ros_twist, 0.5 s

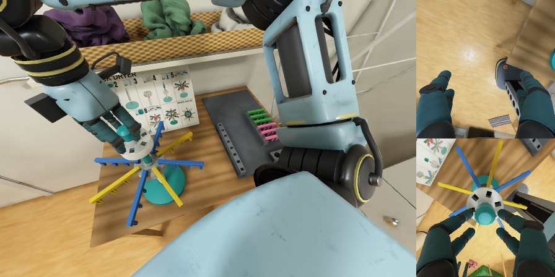R 360 -4 342, 0 1 -100, -93 -36 0, 40, tips 19 -28 131, 19 28 131, -19 27 131, -19 -27 131. L 353 379 236, 0 0 -100, 0 -100 0, 112, tips 19 66 131, 19 -66 131, -19 -66 131, -19 66 131. Base. Head -38 54. Camera 110 -43 572, 46 -36 -81, -62 -79 0

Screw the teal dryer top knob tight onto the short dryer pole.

right_twist: {linear: {x: -0.018, y: -0.032, z: 0.000}, angular: {x: -0.01, y: 0.01, z: 2.07}}
right_gripper: {position: 0.040}
right_thumb: {thumb_x: 0.000, thumb_y: 0.000, thumb_z: 0.000}
right_index: {index_x: 0.000, index_y: 0.000, index_z: 0.000}
right_middle: {middle_x: 0.000, middle_y: 0.000, middle_z: 0.000}
right_ring: {ring_x: 0.000, ring_y: 0.000, ring_z: 0.000}
left_twist: {linear: {x: 0.000, y: 0.000, z: 0.000}, angular: {x: 0.00, y: 0.00, z: 0.00}}
left_gripper: {position: 0.112}
left_thumb: {thumb_x: 0.000, thumb_y: 0.000, thumb_z: 0.000}
left_index: {index_x: 0.000, index_y: 0.000, index_z: 0.000}
left_middle: {middle_x: 0.000, middle_y: 0.000, middle_z: 0.000}
left_ring: {ring_x: 0.000, ring_y: 0.000, ring_z: 0.000}
cmd_vel: {linear: {x: 0.000, y: 0.000}, angular: {z: 0.000}}
head: {pan: 0.00, tilt: 0.00}
